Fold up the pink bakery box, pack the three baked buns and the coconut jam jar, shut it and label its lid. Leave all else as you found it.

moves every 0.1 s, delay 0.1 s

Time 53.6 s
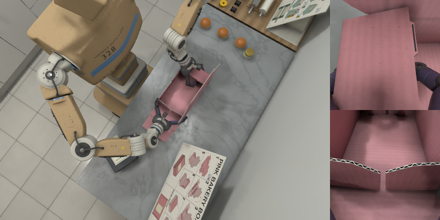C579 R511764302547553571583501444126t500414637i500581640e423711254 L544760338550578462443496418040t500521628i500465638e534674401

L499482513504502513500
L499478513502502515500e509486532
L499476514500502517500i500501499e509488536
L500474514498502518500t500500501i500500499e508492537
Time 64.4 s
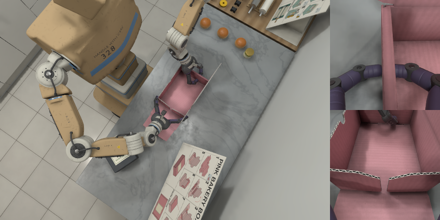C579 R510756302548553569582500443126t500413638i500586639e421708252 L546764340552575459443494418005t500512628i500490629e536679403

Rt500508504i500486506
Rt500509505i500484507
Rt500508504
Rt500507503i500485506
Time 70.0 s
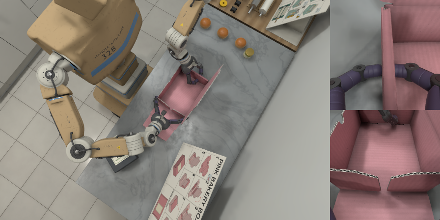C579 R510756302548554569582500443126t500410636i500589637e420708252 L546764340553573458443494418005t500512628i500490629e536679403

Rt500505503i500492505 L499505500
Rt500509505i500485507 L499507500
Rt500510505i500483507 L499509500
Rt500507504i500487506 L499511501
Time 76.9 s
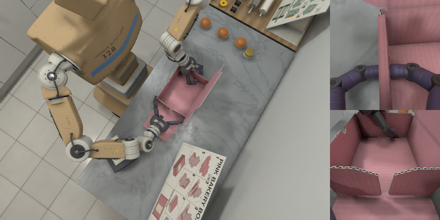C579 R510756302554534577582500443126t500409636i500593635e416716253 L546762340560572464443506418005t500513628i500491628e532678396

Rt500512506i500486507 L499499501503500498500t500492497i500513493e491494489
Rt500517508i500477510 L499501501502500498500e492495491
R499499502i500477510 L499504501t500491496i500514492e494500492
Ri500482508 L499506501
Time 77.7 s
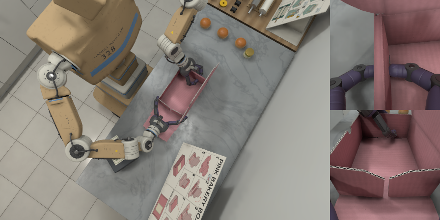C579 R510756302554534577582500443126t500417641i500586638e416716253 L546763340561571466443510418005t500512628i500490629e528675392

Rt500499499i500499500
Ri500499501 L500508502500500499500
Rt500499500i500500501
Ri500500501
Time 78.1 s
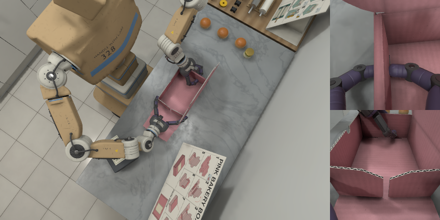C579 R510756303554534577582500443126t500415639i500588637e416716253 L546763340561572467444510418005t500512628i500490629e528675392

Ri500499500
Rt500501500i500499500
hold
R500498502
R501498502
hold
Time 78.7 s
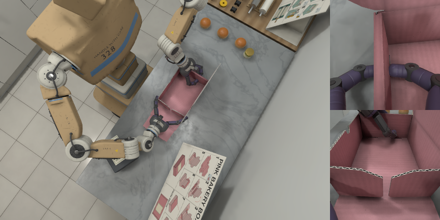C579 R510756303554534577582500443126t500414639i500590636e416716253 L546763340561572467444510418005t500512628i500490629e528675392

R500499502i500499500
hold
hold
Ri500499501 L500509502t500494497i500512494
L500510502t500495498i500510495
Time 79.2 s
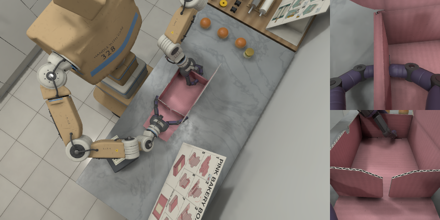C579 R510756303554534577582500443126t500414639i500590635e416716253 L546763340561572467444510418005t500512628i500490629e528675392

Ri500499501 L500512502t500496499i500508497
L500513502t500497499i500507497
Rt500501501 L500514502i500506498
L500515501t500498500
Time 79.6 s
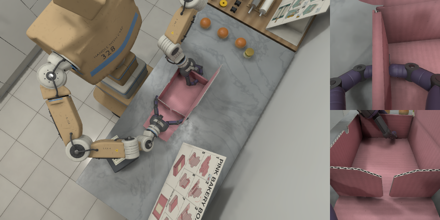C579 R510756303554534577582500443126t500413638i500592635e417716253 L546764340560573468444510418005t500512629i500490630e528675392

L500515501i500505498
Lt500499500
Li500505498
hold
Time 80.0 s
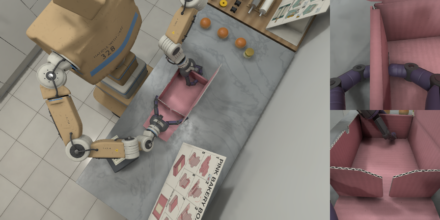C579 R510756303554534577582500443126t500413639i500591635e417716253 L545765340559575468443510418005t500511629i500489630e529676392

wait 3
Ri500499500 Lt500498499i500508497
Rt500501500i500501500 L502511502t500495497i500511494
Rt500498498i500503498 L502510502497500495500i500512494
R500498501t500495496i500505497 L501509501498500496500
R498498499499500501500t500486488i500510494 L501508501
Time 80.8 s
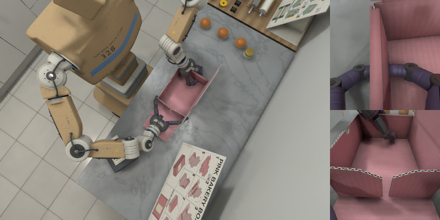C579 R510756303554534577582500443126t500412637i500593634e417716253 L545765340558575468443510419005t500511629i500490630e529676393

R495496496497500502500t500487489 L501507502
R489493489494500504500 L501506502498500497500
R484489483490500506500 L501505501
R480484478486500509500
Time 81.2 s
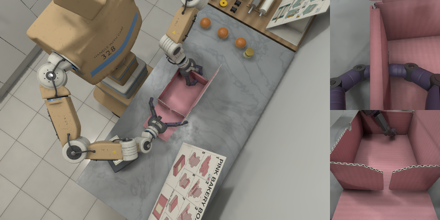C579 R507755299552541575582500443126t500399627i500602629e415713252 L545765340558575469443510419005t500511629i500490630e529675393

R478480478485500511500
R481481481486500510500e497467493
R487486487490499507500e502475496
R493491494494499504500e504485498
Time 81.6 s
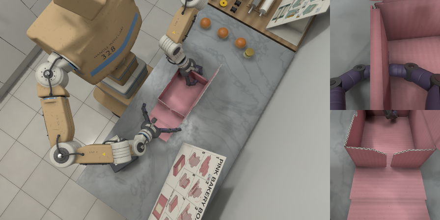C579 R499748290546561564582499442126t500399627i500603628e411701248 L545765340558575469443510419005t500511629i500490630e529675393

hold
hold
hold
R500499501
Rt500503503i500496503
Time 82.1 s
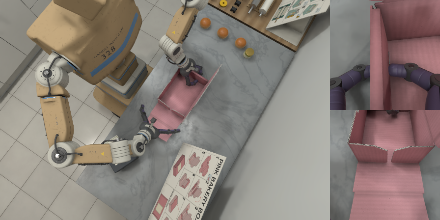C579 R498747289544564563582499443126t500399627i500603628e411697247 L545765340558575469443510419005t500511629i500490630e529675393

Rt500511510i500487510
Rt500520516i500478515
Rt500522516i500476515
Rt500516510
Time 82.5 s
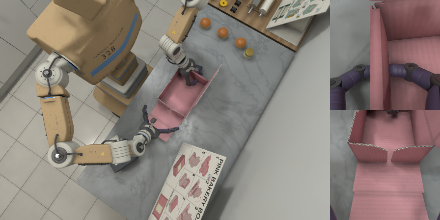C579 R498747289544564563582499443126t500413639i500587640e411697247 L545765340558575469443510419005t500511629i500490630e529675393

hold
hold
hold
R499497501495497499500t500505500i500493500
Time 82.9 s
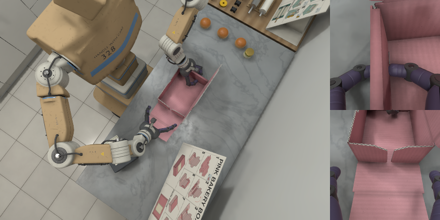C579 R498747289544564563582499443126t500426646i500575647e411697247 L545765340558575469443510419005t500511629i500490630e529675393

R498495499490494496500t500512500i500487500
R497493498484491494500
R496492497479489492500t500509499i500489499
R496491496476487491500t500506500i500489500
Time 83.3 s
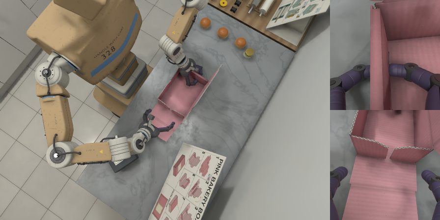C579 R497746288543572555587485453109t500437646i500562647e411694247 L545765340558575469443510419005t500511629i500490630e529675393

R496491496476487492500t500506500i500488500
R496491496476487492500t500506500i500488500
R496491497476487491500t500507500i500488497
R496491497476487491500t500507500i500488492
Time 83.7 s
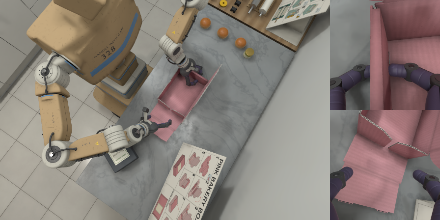C579 R495743285544582537590461479086t500445646i500548647e412687247 L545765340558575469443510419005t500512629i500490630e529675393

R495492496477487492500t500508500i500487485
R495492496477487492500t500508498i500494491
R495493496478487493500t500508495i500497494e499488501
R496496497480486495500t500508491i500498496e502489502
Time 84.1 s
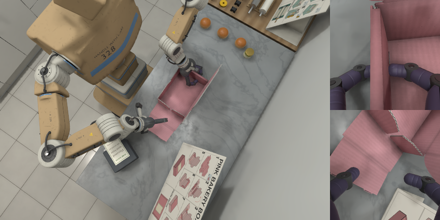C579 R493740282549585517585449511062t500455645i500534634e411683248 L545765340558575469443510419005t500512629i500490630e529675393

R497499497483485498500t500509489
R497502497488485501500t500504494i500499498
R497504497491485504500t500503496
R497506497492485506500t500502497
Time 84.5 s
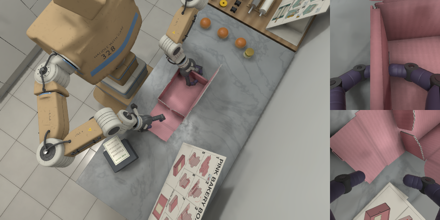C579 R492740280548587509578452540051t500464635i500532631e412679248 L545765340558575469443510419005t500512629i500490630e529675393

R498506497492484507500t500503495
R498506498492484507500t500502501i500495499e513490506
R497507498492484507500t500499502i500501500e513487507
R497506497492485507500t500501500i500499500e513488507
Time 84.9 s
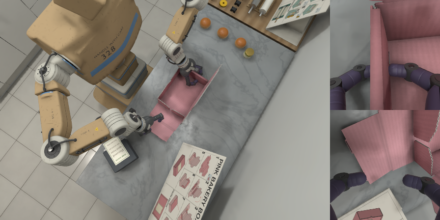C579 R491744278537592509570466562047t500467633i500530630e416677250 L545765340558575469443510419005t500512629i500490630e529675393

R497506497492486507500t500501497i500502500e515489508
R498510497493486506500i500501500e514490508
R498515497493487505500
R497523496495491504500
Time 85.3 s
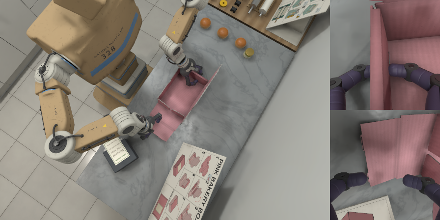C579 R489748276527596506558479579047t500468631i500531630e421672253 L545765340558575469443510419005t500512629i500490630e529675393

R497529496497495503500
R499531497 L500505501
R501527500499499500500
R503521504
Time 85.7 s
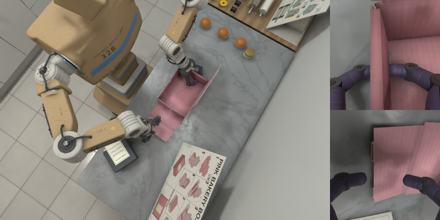C579 R489760275523597504553484583048t500468630i500532630e425677253 L545765340558575469443510418005t500512629i500490630e529675393

R505515508
R508508512
R510503516
R511499518
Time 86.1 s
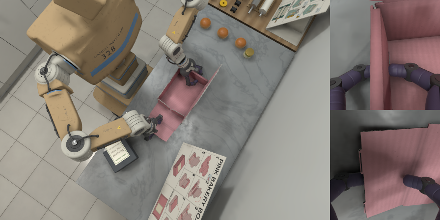C579 R491766278523597504553484584048t500468630i500532630e428681254 L545765340558575469443510418005t500512629i500490630e529675393

R511495518e515497509
R508489514e510493507
R506482511501500499500e505490505
R505478511502500499500e502487504
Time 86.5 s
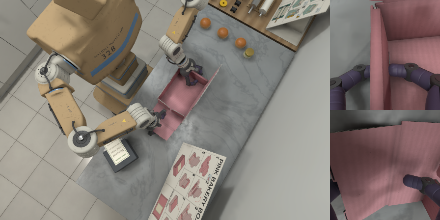C579 R495764284523597504553484584048t500467630i500532630e434680257 L545765340558575469443510419005t500512629i500490630e529675392

R507476512503499498500e500489502
R509473516508498495500e494493498
R512470519512497492500
R513470523514497490500
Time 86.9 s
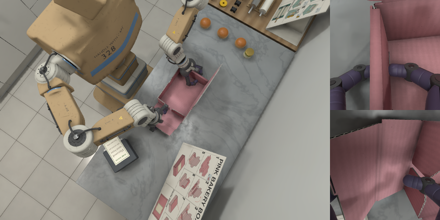C579 R499754289529595512550474583049t500466631i500532630e433676258 L545765340558575468443510419005t500512629i500490630e529675393

R515473525514497490500t500502499
R517477528514497491500
R518480529513497492500t500502499
R517486528511498493500
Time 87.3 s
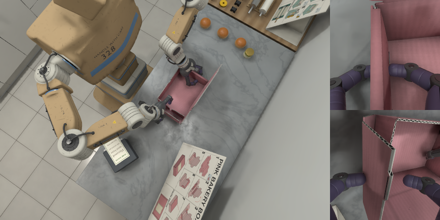C579 R506743300540586531542453577049t500467630i500532630e429677255 L545765340558575469443510419005t500512629i500490630e529675393

R515491525510498493500t500502500
R509494515
R503497506
Rt500501501
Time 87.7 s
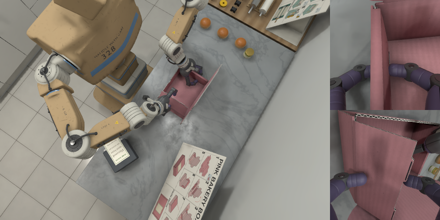C579 R511740308545579541536442573047t500468630i500532630e430680255 L545765340558575468443510419005t500512629i500490630e529675393

hold
Rt500500501
Rt500500501
R497497497502501499500t500504500i500495500
R492492489504503499500t500503500
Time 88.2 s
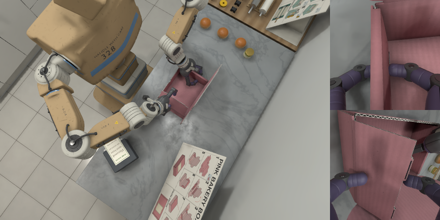C579 R511740308545579541536442573047t500468630i500532630e430680255 L545765340558575468443510419005t500512629i500490630e529675393

R484487476506505498500t500504499i500495500
R477484464508506498500t500501499i500495500
R471486454508505497500t500502499i500498499e448503484
R468491451507503498500t500504499i500495498
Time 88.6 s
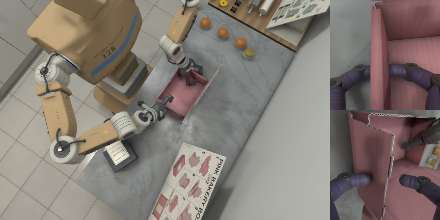C579 R505735298550575544539435565038t500472630i500526630e418682249 L545765340558575468443510419005t500512629i500490630e529675392

R468500453506502498500t500505499i500495498
R471512458505501498500t500505499i500494498
R476524466503500498500t500501500i500498500
R484534477502500498500t500507498i500489496
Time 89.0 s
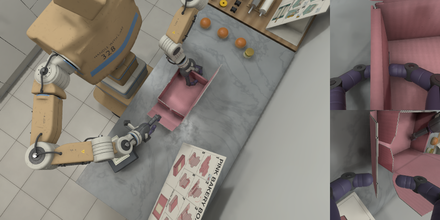C579 R492735279554568549539428558028t500477629i500521628e398685246 L545765340558575468443510419005t500512629i500490630e529675393

R493537491502500498500t500499502i500503503
R503531506502500499500t500498502i500505503
R513520521502500499500
R520509532502500498500
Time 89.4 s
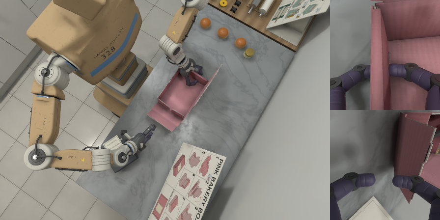C579 R489749274556565551537425555025t500478630i500519630e394692245 L545765340558575468443510419005t500512629i500490630e529675393

R524500538502501498500e523505501
R524494539503501498500
R522491536503500498500
R521492533504500497500
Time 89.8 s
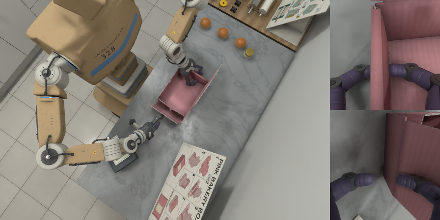C579 R498751287557562553535422552030t500477630i500523631e403695246 L545765340558575468443510419005t500512629i500490630e529675393

R519494530504500497500
R517496526503501497500
R513501522497502500500
R510505517489503504500
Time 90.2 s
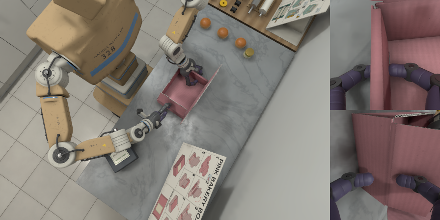C579 R506749300559557557532419548029t500477630i500522630e411698247 L545765340558575468443510419005t500512629i500490630e529675393

R506508513481504507500i500504503e531482508
R504512511476505510500i500506505e539475513
R503513506473503509500i500506506e543473518
R504511503472499507500
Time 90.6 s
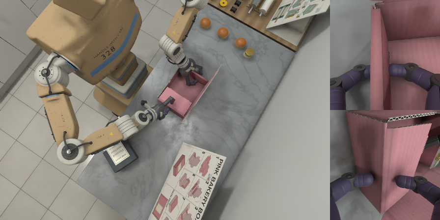C579 R509752304557573539542434563031t500476630i500523629e423692251 L545765340558575468443510419005t500512629i500490630e529675393

R504510499471496505500 L500505501
R505508496471493504500i500498501
R505507494471491502500t500501500i500497500
R506507494472491501500i500496499
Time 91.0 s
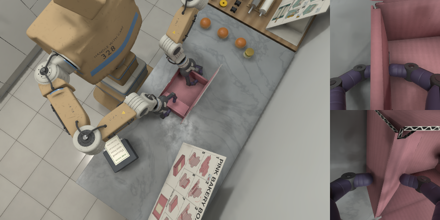C579 R511757303550586510541467585035t500476630i500527633e439682260 L546765340558575468443510419005t500512629i500490630e529675393

R507508494475492496500i500495498
R508508494480492489500i500494498
R507506494486493485500i500494498e503511500
R506505495492495486500e497512494
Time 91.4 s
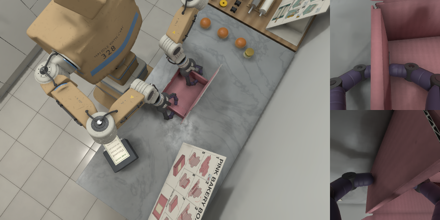C579 R515760300555582487529496596033t500477630i500526632e448681269 L546765340558575468443510418005t500512629i500490630e529675392

R504503496496497489500i500495498
hold
Ri500496498
hold
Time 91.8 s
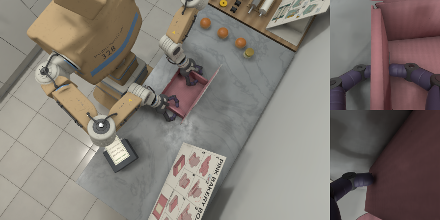C579 R517761298567572484524500597030t500477630i500524631e447684267 L546765340558575469443510418005t500512629i500490630e529675392

hold
R499499500500500500500t500504500i500499500
R498499500499500501500
R498500499498500502500t500504500
R499500499498500502500t500502498i500491497
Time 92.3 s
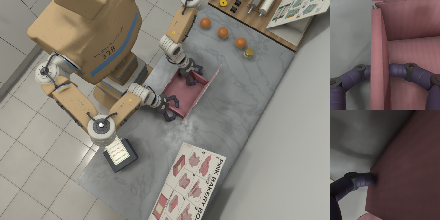C579 R517761298567572483523501597029t500479631i500524631e447684267 L546765340558575469443510418005t500512629i500490630e529675392

R499500499497500502500t500507495i500484492
R499500499497500501500t500510493i500478488
R498499499497500501500i500480489
R497500498497500502500t500511494i500479489
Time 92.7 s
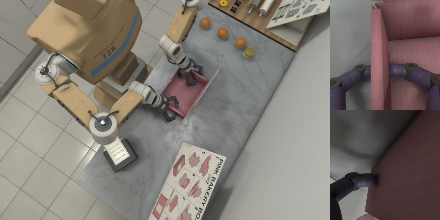C579 R517762298566573481523505597025t500481629i500522630e449684269 L546765340558575468443510418005t500512629i500490630e529675392

hold
hold
hold
hold
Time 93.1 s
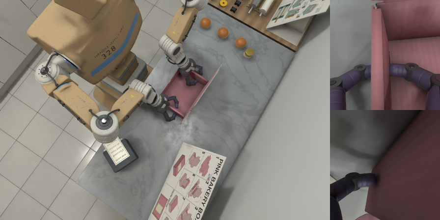C579 R517762297565573479524506597025t500481630i500522630e449683270 L546765340558575468443510418005t500512629i500491630e529675392

hold
hold
hold
R499499500500500500500
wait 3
